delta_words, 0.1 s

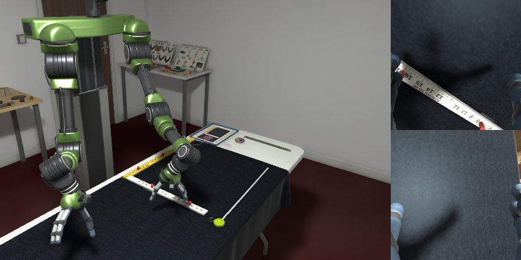R -376 754 822, 15 79 -60, -51 -46 -73, 126, tips 0 -75 146, 12 74 147, -12 74 147. L -87 822 1137, -4 100 4, -100 -4 -6, 126, tips 0 75 146, 12 -73 147, -12 -74 147. Base. Camera 903, 1 40 92, 100 -3 0

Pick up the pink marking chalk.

R left 1 tipaway 0i500500500 L right 12 up 12 tipnear 1 cw 1 tipright 1 close 5t500493500i500507500m500507500
